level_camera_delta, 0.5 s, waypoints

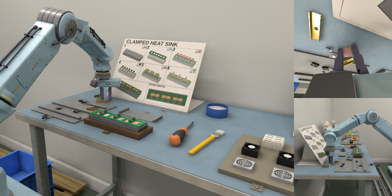R -191 326 1102, 0 100 1, 100 0 -3, 22. Base. Camera 335, 0 28 96, 100 -2 0

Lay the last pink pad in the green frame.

R499499495500501500505 B500500500
